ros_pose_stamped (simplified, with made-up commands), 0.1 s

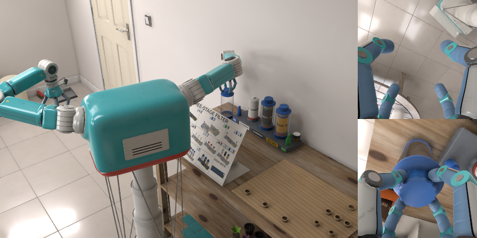R 439 -677 183, 0 0 -100, -99 12 0, 43, tips 0 -27 123, 28 0 123, 0 30 123, -29 0 123. L 355 295 346, 0 0 -100, -9 -100 0, 80, tips 0 46 123, 47 0 123, 0 -47 123, -46 0 123. Base. Camera -1408 338 1259, 80 -30 -52, -38 -92 -5
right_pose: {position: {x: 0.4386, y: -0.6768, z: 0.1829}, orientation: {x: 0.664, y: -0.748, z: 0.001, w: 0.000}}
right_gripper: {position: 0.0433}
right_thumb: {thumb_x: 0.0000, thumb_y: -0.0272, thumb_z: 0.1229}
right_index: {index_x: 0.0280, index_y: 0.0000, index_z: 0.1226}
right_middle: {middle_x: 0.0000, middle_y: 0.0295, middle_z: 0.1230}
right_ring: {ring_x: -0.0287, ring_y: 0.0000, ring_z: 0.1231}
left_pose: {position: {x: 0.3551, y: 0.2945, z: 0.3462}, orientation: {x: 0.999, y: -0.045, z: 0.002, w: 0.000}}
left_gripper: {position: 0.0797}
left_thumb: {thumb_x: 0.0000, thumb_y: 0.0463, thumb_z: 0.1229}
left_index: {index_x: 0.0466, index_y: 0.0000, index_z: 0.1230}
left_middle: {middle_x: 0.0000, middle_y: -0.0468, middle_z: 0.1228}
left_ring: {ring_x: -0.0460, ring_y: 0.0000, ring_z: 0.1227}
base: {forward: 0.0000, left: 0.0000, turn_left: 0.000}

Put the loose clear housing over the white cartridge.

right_pose: {position: {x: 0.4385, y: -0.6769, z: 0.1830}, orientation: {x: 0.664, y: -0.748, z: 0.001, w: 0.001}}
right_gripper: {position: 0.0269}
right_thumb: {thumb_x: 0.0000, thumb_y: -0.0072, thumb_z: 0.1129}
right_index: {index_x: -0.0010, index_y: 0.0000, index_z: 0.1081}
right_middle: {middle_x: 0.0000, middle_y: -0.0006, middle_z: 0.1075}
right_ring: {ring_x: 0.0012, ring_y: 0.0000, ring_z: 0.1076}
left_pose: {position: {x: 0.3553, y: 0.2944, z: 0.3462}, orientation: {x: 0.999, y: -0.045, z: 0.002, w: 0.000}}
left_thumb: {thumb_x: 0.0000, thumb_y: 0.0457, thumb_z: 0.1229}
left_index: {index_x: 0.0470, index_y: 0.0000, index_z: 0.1230}
left_middle: {middle_x: 0.0000, middle_y: -0.0471, middle_z: 0.1228}
left_ring: {ring_x: -0.0456, ring_y: 0.0000, ring_z: 0.1227}
